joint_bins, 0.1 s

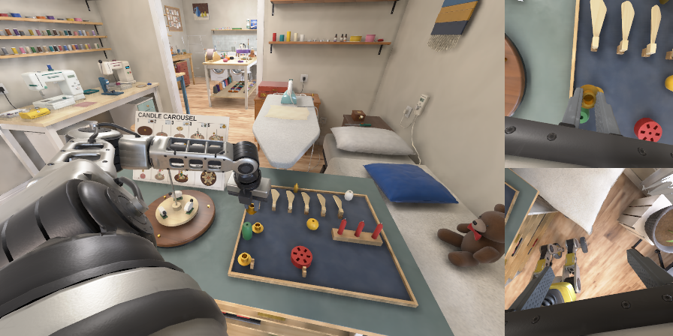R joints 161 65 -120 108 128 -115 44, 300 -320 454, 0 0 -100, 0 -100 0, 110. L joints 20 81 -35 118 61 -76 -111, 379 405 104, 22 15 -97, 55 -84 0, 19. Torso joints 416. Base. Head 50 34. Camera 97 68 538, 53 63 -56, 77 -64 0

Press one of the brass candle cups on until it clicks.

128 128 128 128 128 128 128 255 120 149 121 127 137 153 124 0 128 128 128 128 128 128
